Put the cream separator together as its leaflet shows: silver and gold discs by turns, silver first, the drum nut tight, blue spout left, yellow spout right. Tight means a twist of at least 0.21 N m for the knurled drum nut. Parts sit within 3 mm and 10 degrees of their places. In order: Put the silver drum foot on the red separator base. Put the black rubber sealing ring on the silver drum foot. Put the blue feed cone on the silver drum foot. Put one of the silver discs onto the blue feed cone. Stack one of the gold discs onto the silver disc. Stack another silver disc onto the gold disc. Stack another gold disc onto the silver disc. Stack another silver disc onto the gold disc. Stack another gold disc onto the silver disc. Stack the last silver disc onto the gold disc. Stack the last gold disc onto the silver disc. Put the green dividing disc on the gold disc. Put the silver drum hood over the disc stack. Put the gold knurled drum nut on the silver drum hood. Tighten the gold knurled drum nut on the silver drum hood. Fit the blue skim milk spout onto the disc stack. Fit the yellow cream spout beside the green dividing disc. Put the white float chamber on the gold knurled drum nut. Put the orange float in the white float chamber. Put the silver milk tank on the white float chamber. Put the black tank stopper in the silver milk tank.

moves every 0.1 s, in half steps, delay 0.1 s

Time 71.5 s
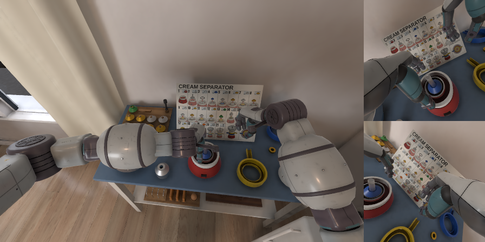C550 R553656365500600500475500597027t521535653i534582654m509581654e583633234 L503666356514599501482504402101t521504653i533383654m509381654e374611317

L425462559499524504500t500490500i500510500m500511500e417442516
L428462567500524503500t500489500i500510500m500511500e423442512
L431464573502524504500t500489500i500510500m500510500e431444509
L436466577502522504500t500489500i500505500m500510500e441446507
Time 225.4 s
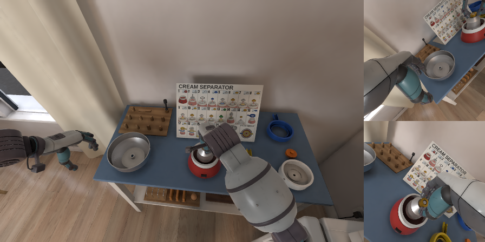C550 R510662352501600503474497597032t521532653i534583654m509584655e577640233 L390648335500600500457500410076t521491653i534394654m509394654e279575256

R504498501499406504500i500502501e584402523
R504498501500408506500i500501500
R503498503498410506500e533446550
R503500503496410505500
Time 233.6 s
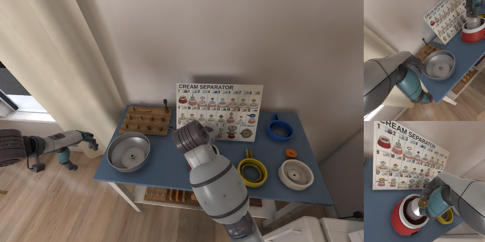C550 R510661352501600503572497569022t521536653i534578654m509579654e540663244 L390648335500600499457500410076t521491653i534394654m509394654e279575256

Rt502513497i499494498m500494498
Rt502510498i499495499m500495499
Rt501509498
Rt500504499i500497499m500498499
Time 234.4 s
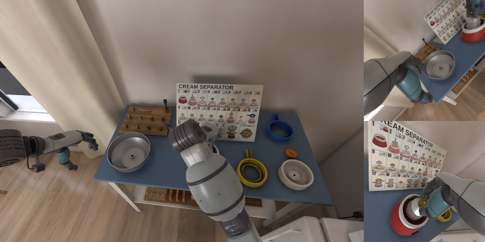C550 R510661352503600503567496574026t521534653i534580655m509581654e544661243 L390648335500600500457500410076t521491653i534394654m509394654e279575256

R504500498499424502500t500499500i500502500m500502501
R503500497500408503500t500497500i500503500m500504500e621436446
R504498498500402503500
R503498500502402504500i500503500
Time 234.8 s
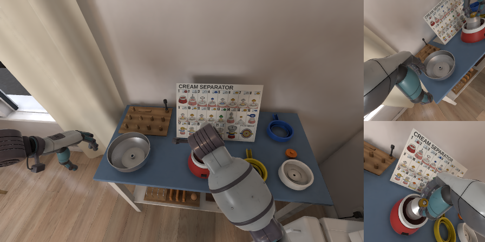C550 R511662352503600503511497599032t521531653i534583655m509584654e567649235 L390648335500600499457500410076t521491653i534394654m509394654e279575256

R502496501500402506500m500501500
R503498500500404506500
R503498500500408506500e578406517
R504500501499412504500
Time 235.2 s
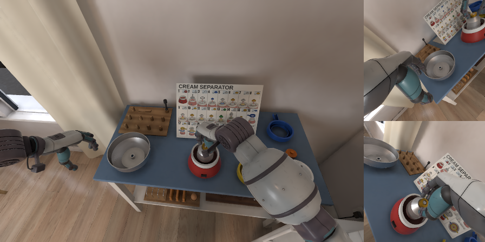C550 R511662351500600503443497582034t521531653i534585655m509585654e588627236 L390648335500600500457500410076t521491653i534394654m509394654e279575256

R503498503499412504500e529448549
R503498503499410504500
R500500503497408503500e485494575
R500498503497412503500
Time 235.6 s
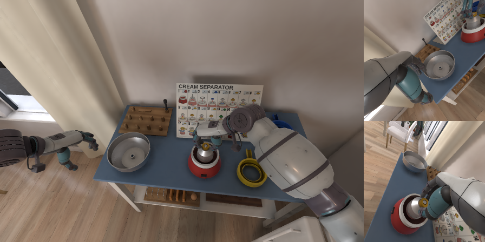C550 R511661352498600502405497530034t521531653i534585655m509585654e591620248 L390648335500600500457500410076t521491653i534394654m509394654e279575256

R499498502497432503500
R499500502497456500500
R499500502497478500500
R500498500
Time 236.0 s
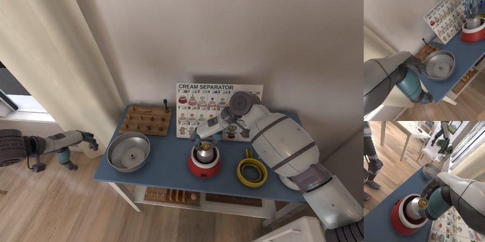C550 R511661352496600500400496494034t521531653i534585655m509585654e587621258 L390648335500600499457499410076t521491653i534394654m509394654e279575256

hold
hold
hold
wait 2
R500500500500502500500t500502500i500497500m500498500
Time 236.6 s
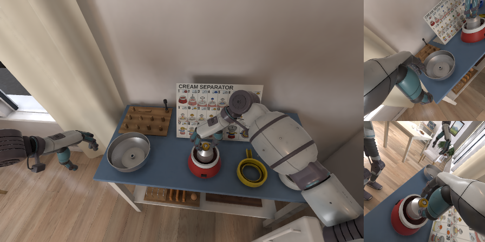C550 R511661352496600500400496494034t521531653i534585655m509585654e586621259 L390648335500600500457500410076t521491653i534394654m509394654e279575256

Rt500506500i500494500m500494500
R498500499500504500500t500509500m500491500
R498500499500508500500t500504500i500494500m500495500
R500500500500516500500t500501500i500499500m500499500
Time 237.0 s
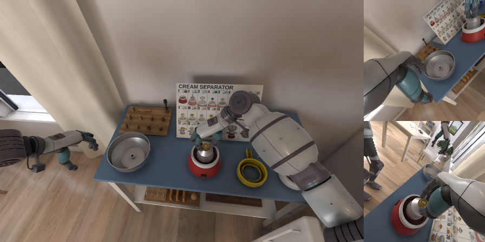C550 R511661352496600500400496498025t521534654i534579655m509580655e587621258 L390648335500600500457500410076t521491653i534394654m509394654e279575256

R500502500500524500500t502510497i499496498m500495497
R500500500500538500500t503520494i498492497m500491496
R500500500501548498500t503520494i498491497m500491496
R498500499503552500500t502520494m499490496
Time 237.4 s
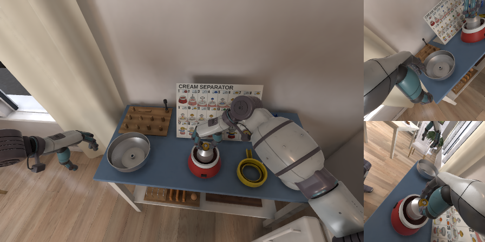C550 R511661352497600500403497524023t521536653i534578654m509580654e590620251 L390648335500600499457500410076t521491653i534394654m509394654e279575256

R498498499502552501500t502522493i498489497m499489495
R500498500502552501500t503525492m499488495
R500498500503554500500i498488496
R498498499503554500500
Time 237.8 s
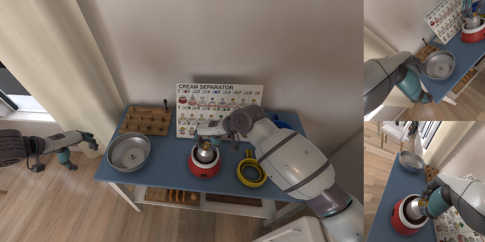C550 R511661352497600502420497560022t521536653i534578654m508580654e593619242 L390648335500600500457500410076t521491653i534394654m509394654e279575256

R497498500503552500500e489526467
R499498502502552501500
R500500500500552500500
R497498500501552498500
